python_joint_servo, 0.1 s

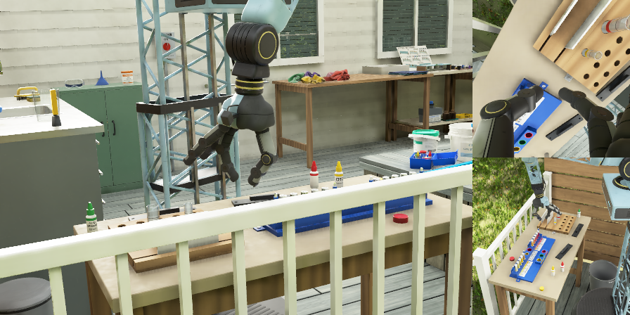R joints 4 75 -37 103 71 33 77, 526 -347 145, -12 -3 -99, -95 -28 12, 25, tips 0 -26 176, 30 124 157, 0 23 178, -30 125 157. Torso joints 879. Camera 1372 -1140 432, -72 66 -21, 68 73 -5
arm.servo_j([0.076, 1.316, -0.638, 1.803, 1.246, 0.583, 1.340])
arm.gripper.move(0.025)
arm.move_thumb(0.000, -0.026, 0.176)
arm.move_index(0.030, 0.124, 0.157)
arm.move_middle(0.000, 0.023, 0.178)
arm.move_ring(-0.030, 0.125, 0.157)
torso.move(0.879)

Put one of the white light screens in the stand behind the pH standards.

arm.servo_j([0.151, 1.375, -0.708, 1.720, 1.235, 0.690, 1.602])
arm.move_index(0.030, 0.125, 0.157)
arm.move_middle(0.000, 0.024, 0.178)
